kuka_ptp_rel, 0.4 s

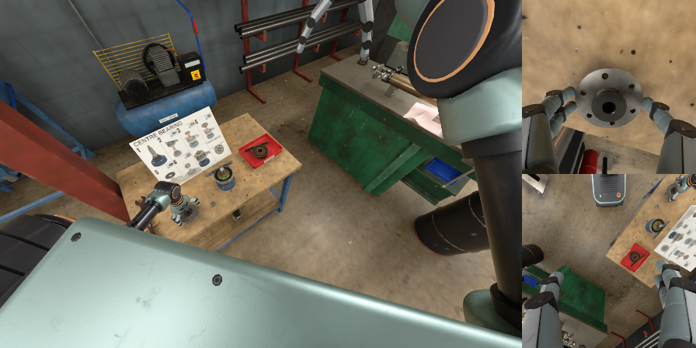R joints 113 -19 4 8 -115 -69, 621 -28 674, 0 0 -100, 0 100 0, 126, tips 0 -75 146, 12 74 147, -12 74 147. L joints -14 32 85 33 -73 157, 329 436 32, -1 0 -100, 94 -34 0, 94, tips 0 56 146, 12 -55 147, -12 -55 147. Torso joints 929. Base. Camera 122 19 857, 53 13 -84, 24 -97 0

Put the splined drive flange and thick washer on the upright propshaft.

R: PTP_REL {A1 -0.41, A2 0.02, A3 0.70, A4 -0.11, A5 -0.33, A6 0.02}
L: PTP_REL {A1 0.07, A2 -0.05, A3 -0.05, A4 -0.05, A5 -0.04, A6 -0.02}
L: GRIP(80.6)
L: SET_thumb({thumb_x 0.0, thumb_y -5.0, thumb_z 1.0})
L: SET_index({index_x 0.0, index_y 8.3, index_z -0.1})
L: SET_middle({middle_x 0.0, middle_y 7.4, middle_z -0.1})
